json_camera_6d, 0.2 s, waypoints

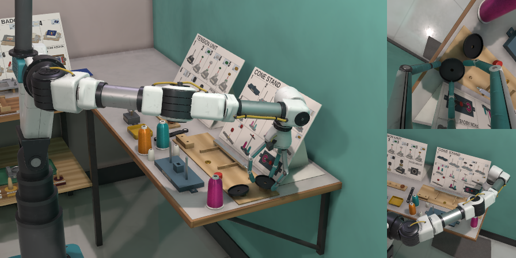R 234 167 2037, -19 85 49, -52 -51 69, 65, tips 0 -38 200, 35 20 200, -34 20 199. Base. Camera 1037, 0 -91 -41
{"arm": {"position": [0.234, 0.167, 2.037], "rotation": [-0.835, 0.124, -0.537, -0.519, -0.506, 0.689], "gripper": 0.065, "thumb": [0.000, -0.038, 0.200], "index": [0.035, 0.020, 0.200], "middle": [-0.034, 0.020, 0.199]}, "base": [0.000, 0.000, 0.000]}

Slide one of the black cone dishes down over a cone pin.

{"arm": {"position": [0.185, 0.129, 2.030], "rotation": [-0.839, 0.148, -0.524, -0.525, -0.474, 0.707], "gripper": 0.050, "thumb": [0.000, -0.032, 0.199], "index": [0.029, 0.016, 0.199], "middle": [-0.026, 0.015, 0.198]}, "base": [0.000, 0.000, 0.000]}
